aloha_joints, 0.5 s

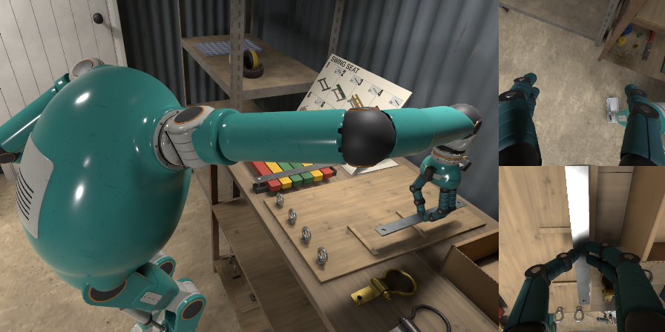R joints 130 99 -117 75 -71 80 -77, 486 -577 914, -1 -3 -100, -28 -96 3, 8, tips 0 -12 144, 12 14 146, -12 13 146. L joints -36 18 8 127 -149 37 -100, 163 372 583, 51 0 -86, 0 -100 0, 126, tips 0 75 145, 12 -74 147, -12 -74 147. Torso joints 394. Base. Camera -251 -755 1441, 56 62 -55, 75 -66 3
[-0.637, 0.310, 0.147, 2.212, -2.599, 0.646, -1.751, 1.00, 0.000, 0.075, 0.145, 0.012, -0.074, 0.147, -0.012, -0.074, 0.147, 2.268, 1.728, -2.049, 1.307, -1.230, 1.397, -1.343, 0.06, 0.000, -0.012, 0.144, 0.012, 0.014, 0.146, -0.012, 0.013, 0.146, 0.394, 0.000, 0.000, 0.000]

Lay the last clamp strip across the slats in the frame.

[-0.637, 0.311, 0.147, 2.211, -2.598, 0.646, -1.751, 1.00, 0.000, 0.075, 0.145, 0.012, -0.074, 0.147, -0.012, -0.074, 0.147, 2.291, 1.746, -2.033, 1.351, -1.250, 1.426, -1.307, 0.00, 0.000, 0.004, 0.137, 0.012, 0.001, 0.141, -0.012, 0.001, 0.141, 0.394, 0.000, 0.000, 0.000]
